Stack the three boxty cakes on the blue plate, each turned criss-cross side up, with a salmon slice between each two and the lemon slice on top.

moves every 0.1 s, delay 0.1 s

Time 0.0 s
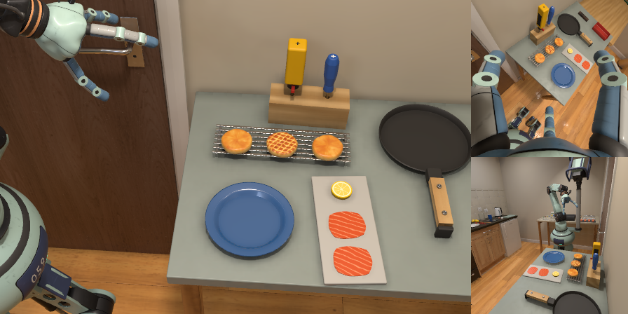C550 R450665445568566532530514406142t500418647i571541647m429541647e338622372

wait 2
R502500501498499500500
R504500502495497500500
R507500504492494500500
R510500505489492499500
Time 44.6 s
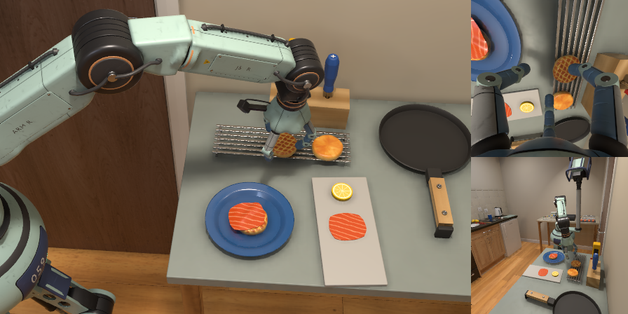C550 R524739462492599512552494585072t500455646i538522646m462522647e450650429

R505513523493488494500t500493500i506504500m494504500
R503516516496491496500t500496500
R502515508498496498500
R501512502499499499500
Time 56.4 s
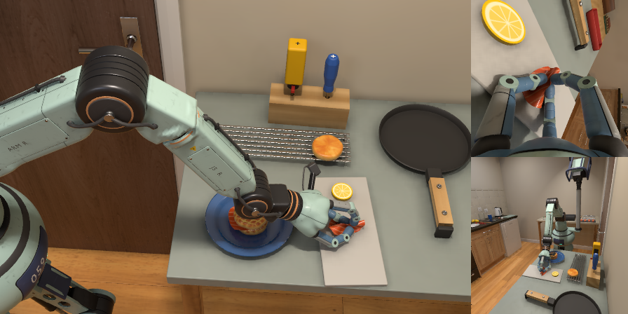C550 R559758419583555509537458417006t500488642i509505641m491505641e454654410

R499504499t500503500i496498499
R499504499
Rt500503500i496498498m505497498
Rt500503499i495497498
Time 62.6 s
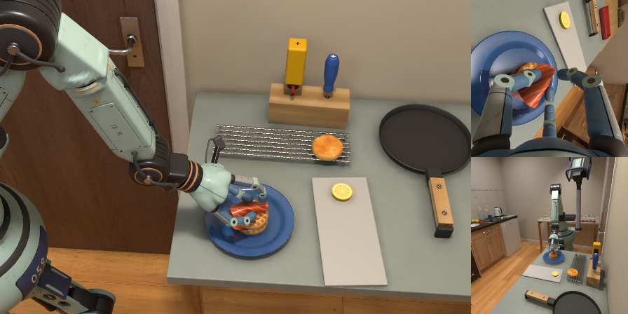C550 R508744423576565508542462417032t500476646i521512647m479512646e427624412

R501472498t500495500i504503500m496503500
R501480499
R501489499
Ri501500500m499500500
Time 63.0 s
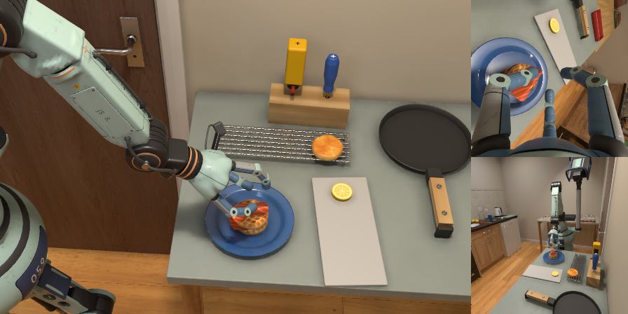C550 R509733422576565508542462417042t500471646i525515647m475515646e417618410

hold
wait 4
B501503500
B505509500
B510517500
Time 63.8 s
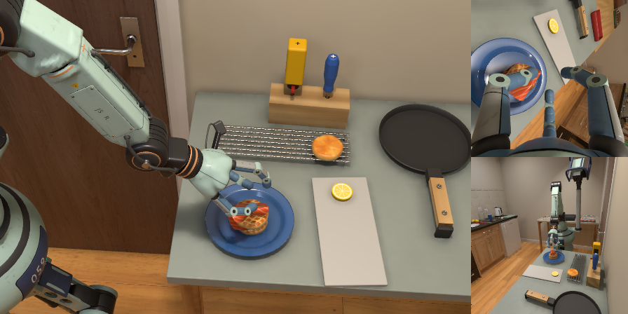C550 R509733422576565508542462417043t500470646i526515647m474514646e417618411

B515524500
B517528499
B517529499
B514526500
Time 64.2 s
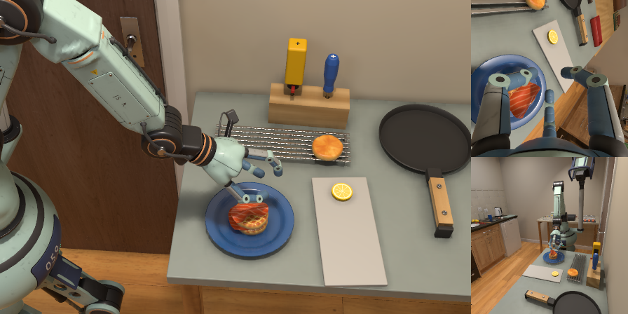C550 R516733431576565508542462417043t500470646i526515647m474514646e424618419

B511520500
B507512500
hold
hold
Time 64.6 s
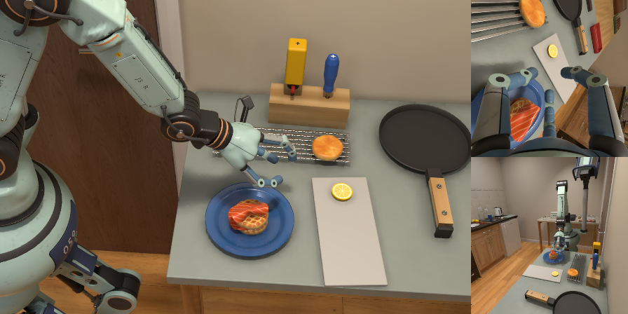C550 R522733440576565508541462417043t500470646i526515647m474514646e430618428

R498499499500500499500
hold
hold
hold
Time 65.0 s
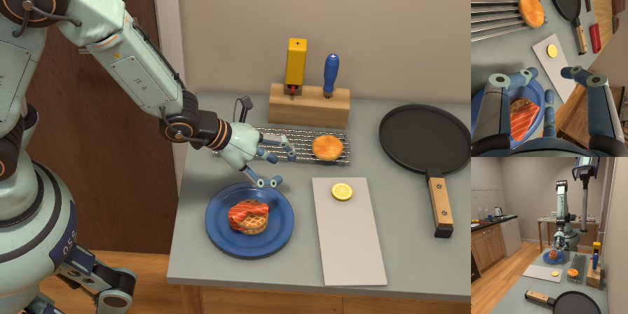C550 R522733439576564508541461417043t500470646i526515647m474514646e430618428

hold
R503500502497496502500t500499500m499501500
R507500506492492504500t500497500i503502500m497502500
R513499511486485507500
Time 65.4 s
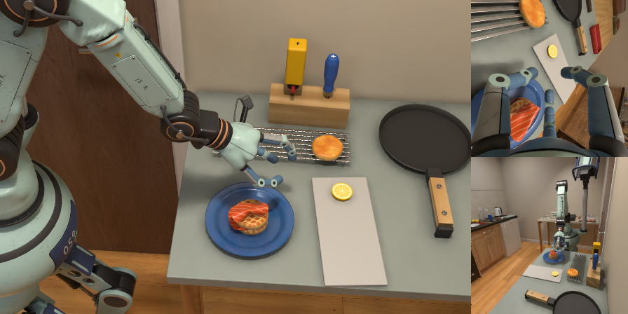C550 R523733440574566509545459421043t500470646i526515647m474515646e430618428

R516499514482479509500t500495500i505503500m496503500
R513499511486483507500m497502500
R507499507492490505500
R504500505495493503500
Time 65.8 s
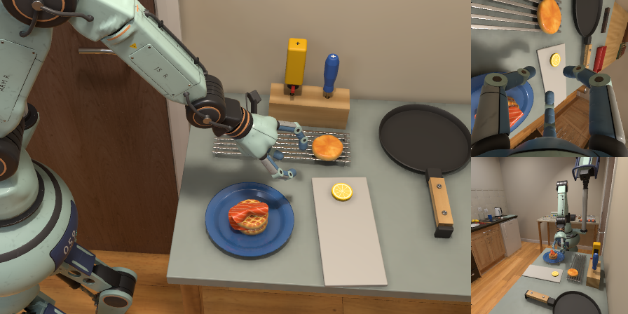C550 R528733444565575511566451443053t500465646i530517647m470517646e432619429

R504500504496494502500
R504500505496494502500
R504500504495494503500
R505500502495494503500
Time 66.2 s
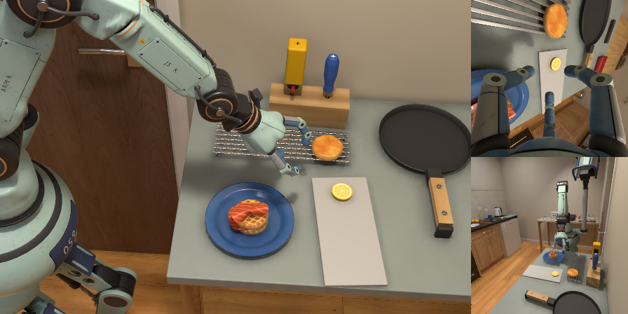C550 R530733447561579511574450455055t500465646i531518647m469518646e434620430

R504500503496494502500
R504499505497493502500
R504499505497493503500
R504500504496493503500
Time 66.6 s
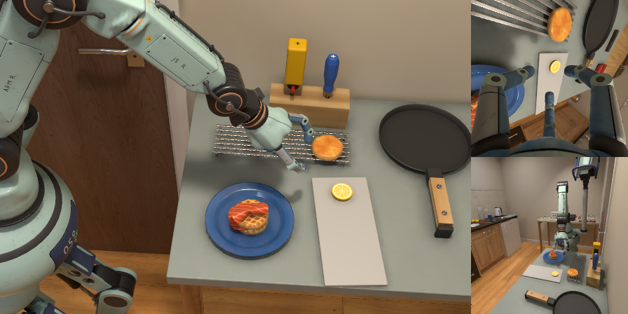C550 R531733448557581511579450464055t500465646i531518647m469518646e435621430

R506500505495491503500t500497500i503502500m497502500
R513500513488480508500
R521501520482468512500t500494500i505503500m495503500
R524503522481462514500m496502500
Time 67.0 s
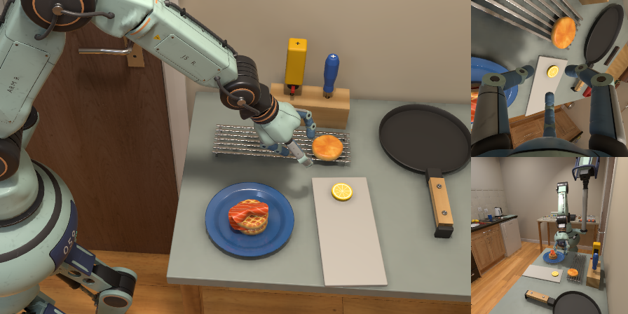C550 R534733451549587512587453485059t500463646i533519647m468519647e439623431

R522503521483462514500t500494500i505503500m495503500
R520504520485463513500i504502500m496502500
R520505519488465512500t500495500i505503500m495503500
R519505518490468511500t500495500i504502500m495502500
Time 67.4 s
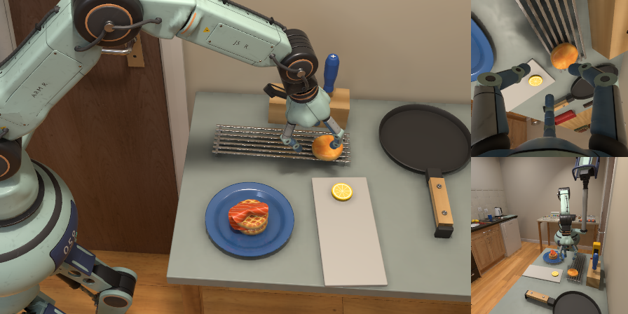C550 R543735461523597508585476547070t500456646i537522647m463522646e453635437

R517506516492471510500t500495500i505503500m495503500
R514509514494475508500t500495500i504502500m496502500
R511512512496479506500t500496500i504502500m496502500
R508515509497485504500
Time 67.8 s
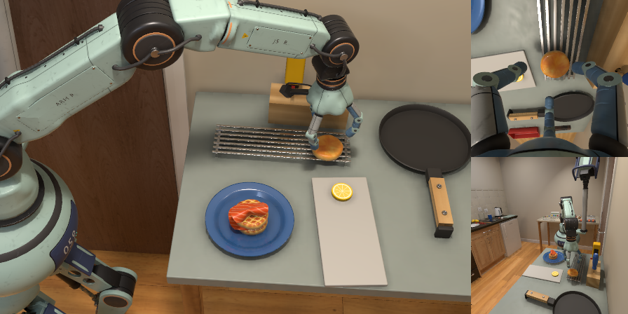C550 R550738468505600502557495582082t500451646i542524647m458524647e466654444

R505518506498490503500
R503516503500495501500
R501512501
R500506499
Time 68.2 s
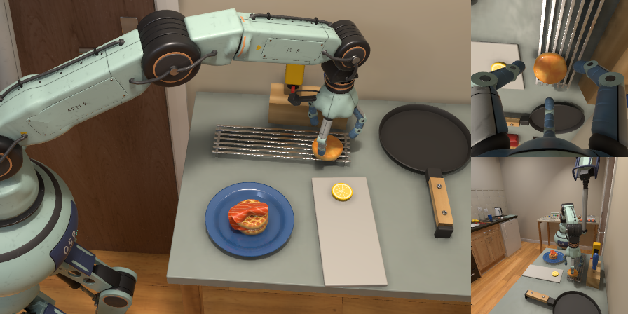C550 R553745471500600500543500590087t500448646i544526647m455525647e471665447

hold
R500500500
hold
R500501500t500501500i499499500m502499500
R500507500i499500500m501500500
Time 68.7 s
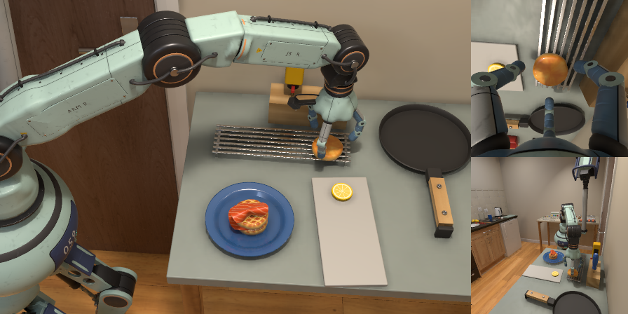C550 R553746471500600500543500590087t500448646i544526647m455526646e471665447

R500514501t500504500i497498500m504498500
R500516501499500500500t500504500i495497500m505498500
R500515500t500504500i496498500m504498500
R500510500t500505500i496498500m504497500
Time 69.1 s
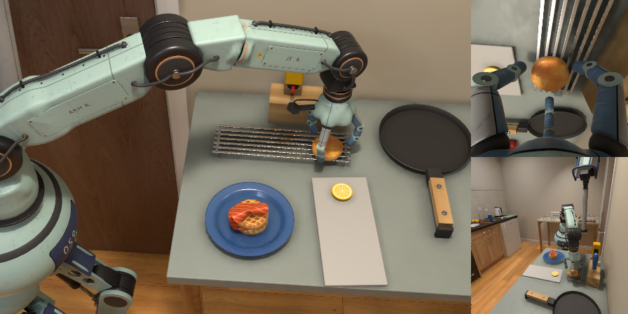C550 R553751471500600500543500590081t500451646i542524647m458524647e472667447

R500505500t500505500i496498500m504497500
R500500500t500505500i496497500m504497500
R498498499t500505500i496497500m504498500
R491497496t500505500i496497500m504498500
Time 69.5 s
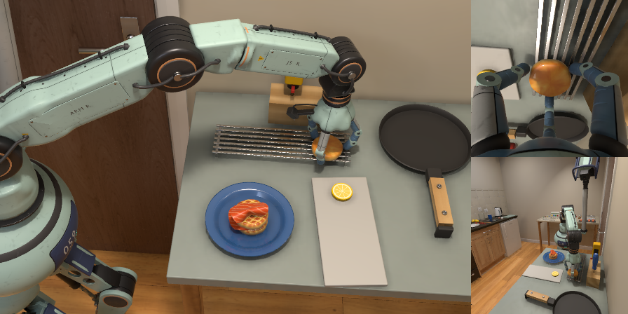C550 R553754471500600499543500590070t500457646i537521647m463521647e472667448

R483498493i495497499m505498499
R478498491i494497499m505497499
R476499490t500503499m505497499
R483500493t500504499m505497499
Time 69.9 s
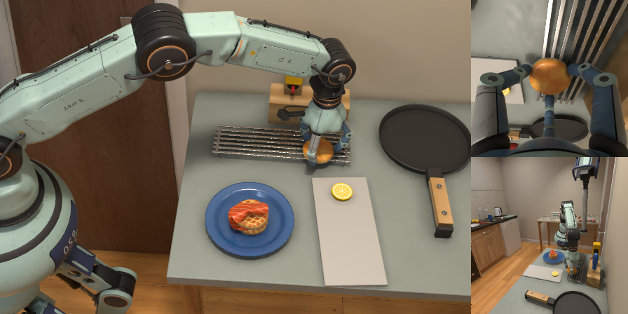C550 R545753468501600500543500590064t500460647i535520647m465520646e467655445

R490502496500500501500
Rt500502500i497498500m503499500
Rt500496500i502501500m498502500
R500501499t500494500i505503500m494503500
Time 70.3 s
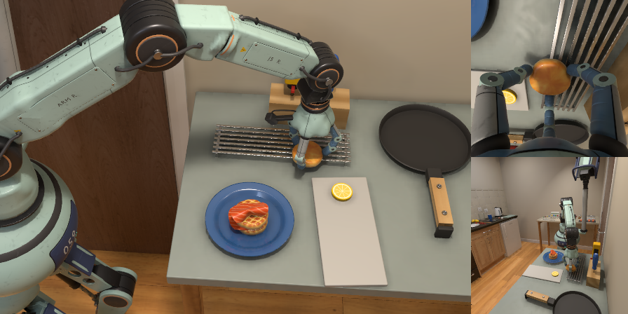C550 R541754466500600500543500590063t500460646i535520647m466520646e466653444

R499501499502500499500t500494500m495503500
R498500498509499496500t500494500i506504499m493504500
R497498497517499493500i503502500m496502500
R497496495522500491500t500498500m498501500
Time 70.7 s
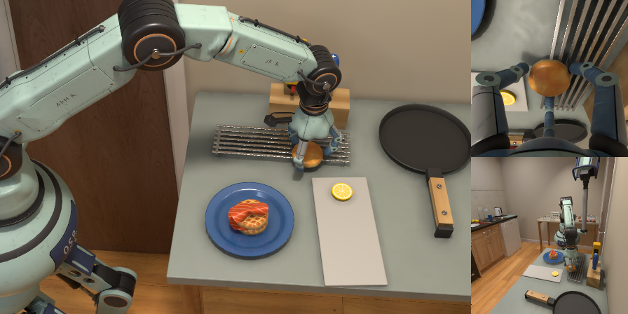C550 R541754466502600505542494590075t500454646i539523647m461523646e465651442

R497495493525500489500t500501500i498499500m502499500
R497497493524500489500t500505500i495497500m506497500
R497498492521500490500t500504500i497498500m503498500
R497499493521500490500t500503500i496498500m504498500
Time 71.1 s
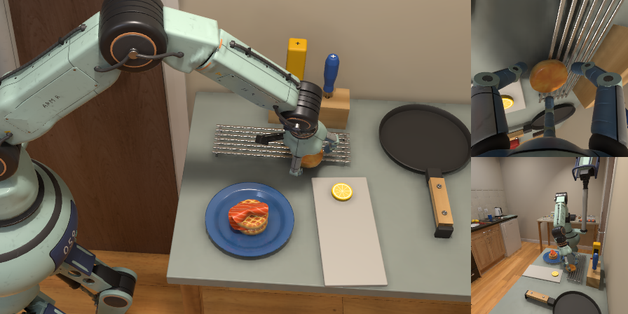C550 R539752464517591538539458582076t500453646i540523646m460523646e460643432

R497500493521500490500t500501500i499500500m501500500
R498500493518500491500t500504500i495497500m505497500
R499500495514500493500t500501500i501500500m500500501
R500500497508500496500i501500500m499500500
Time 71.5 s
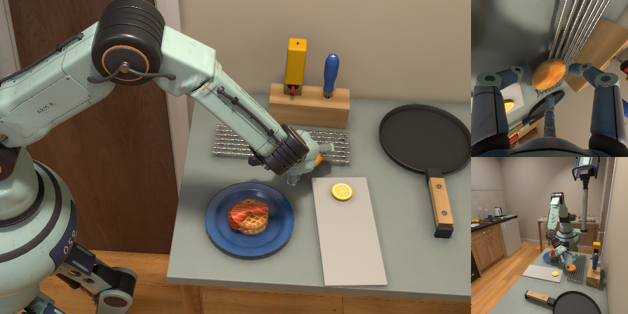C550 R539752462529573562531432566069t500457646i537522647m463521646e461643424

R500500499503500498500i502501500m498501500
R500500500
hold
hold
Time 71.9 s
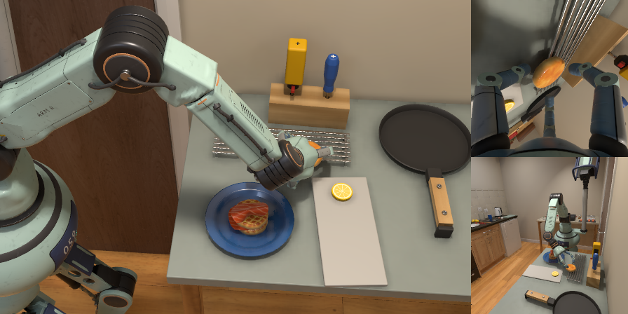C550 R539751461532567567528426561069t500457646i537521647m463521647e461644422

R500502500
R500505500
R500506500
R500506500
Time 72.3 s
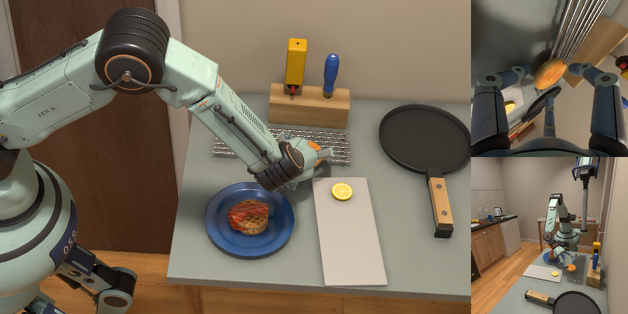C550 R539753461531567567529426561069t500457646i537521647m463521647e462645422

R500500500
Rt500497501
hold
hold
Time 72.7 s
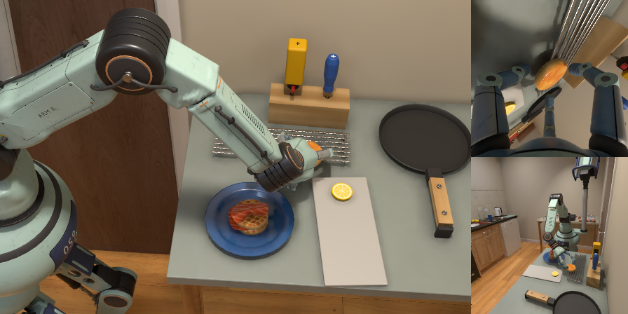C550 R539753461531567567529426561069t500458647i537521647m463521647e462645422

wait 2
R502500505t500499500i499500500m501500500
R504500510t500499500
R505502512t500504499i495497499m505497499
R505503511t500505499i494496499m506496499
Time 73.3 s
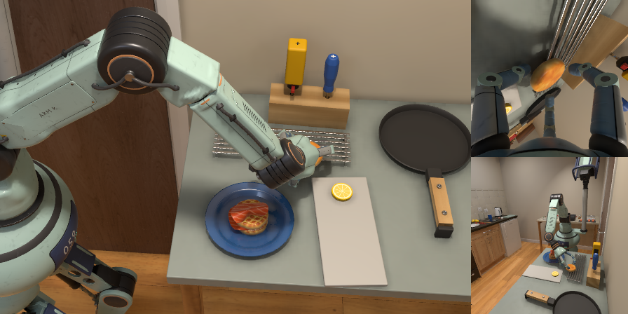C550 R540753464531567567529426561068t500458646i537521647m463522647e462645423

R503503505t500506500i493496499m507496499
R500502499
R499501497t500505499i495497499m505497499
R498501497t500508501i493496501m507496501
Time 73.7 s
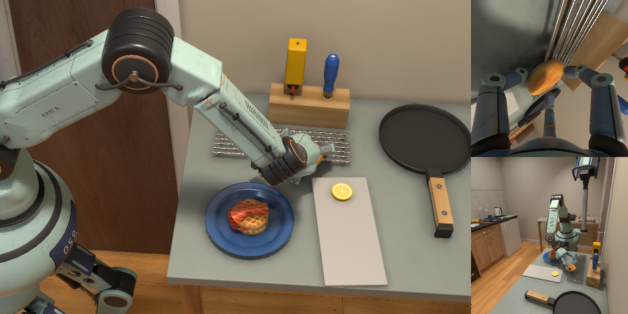C550 R541754466531567567528426561054t500464646i530517646m470517646e463647424

R499501497t500511501i491495501m509495501
Rt500510501i492495501m508495501
R499500499t500508500i493496500m507496500
Rt500505498i495496498m505496498
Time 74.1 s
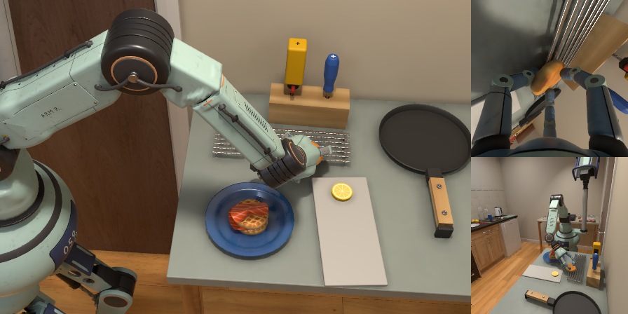C550 R540754465531567567528426561035t500475647i522514647m478513647e463646423

Rt500507497i492494496m508494496
Ri492494497m508494497
R500500499
R500499498t500504499
